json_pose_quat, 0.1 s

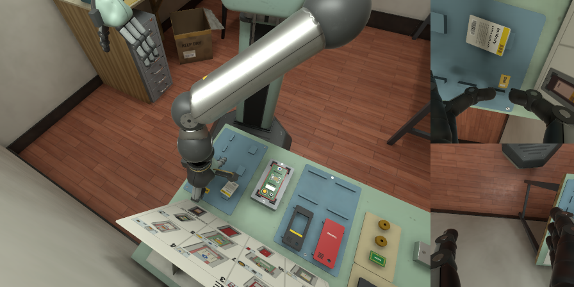R 401 -292 286, 0 0 -100, 0 100 0, 126, tips 0 -75 145, 23 74 147, 0 74 147, -23 74 147. L 602 2 29, -2 0 -100, 100 -2 -2, 16, tips 0 18 129, 23 -98 133, 0 -16 131, -23 -101 131. Base. Camera 825 151 660, -49 -23 -84, -36 93 -5
{"right": {"position": [0.401, -0.292, 0.286], "rotation": [0.001, -0.001, -1.000, -0.001], "gripper": 0.126, "thumb": [0.000, -0.075, 0.145], "index": [0.023, 0.074, 0.147], "middle": [0.000, 0.074, 0.147], "ring": [-0.023, 0.074, 0.147]}, "left": {"position": [0.602, 0.002, 0.029], "rotation": [0.006, -0.714, -0.700, 0.005], "gripper": 0.016, "thumb": [0.000, 0.018, 0.129], "index": [0.023, -0.098, 0.133], "middle": [0.000, -0.016, 0.131], "ring": [-0.023, -0.101, 0.131]}, "base": [0.000, 0.000, 0.000]}

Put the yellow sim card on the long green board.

{"right": {"position": [0.401, -0.291, 0.286]}, "left": {"position": [0.604, 0.000, 0.019], "rotation": [0.002, -0.720, -0.694, 0.004], "index": [0.023, -0.103, 0.129], "ring": [-0.023, -0.103, 0.129]}}
